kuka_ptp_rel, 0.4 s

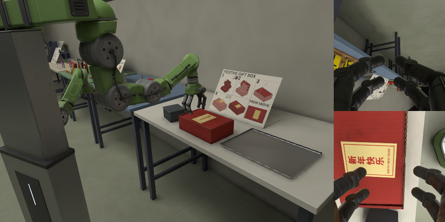R joints 15 6 64 40 130 133 -39, 572 -333 149, 7 -4 -100, -90 43 -8, 68, tips 18 -41 146, 18 43 146, -18 43 146, -18 -40 147. L joints 16 -13 29 109 133 97 81, 521 401 169, 55 47 -70, -65 76 -1, 14, tips 18 15 146, 18 -15 147, -18 -15 146, -18 15 147. Torso joints 735. Base. Camera -523 -786 598, 81 47 -36, 48 -88 -7

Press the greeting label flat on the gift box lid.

R: PTP_REL {A1 -4.75, A2 -23.17, A3 13.07, A4 17.33, A5 -4.27, A6 3.26, A7 1.59}
R: GRIP(66.1)
R: SET_index({index_x 0.0, index_y -1.2, index_z 0.3})
L: PTP_REL {A1 -0.12, A2 0.22, A3 -0.07, A4 -0.27, A5 -0.10, A6 -0.03, A7 0.11}
L: GRIP(13.5)
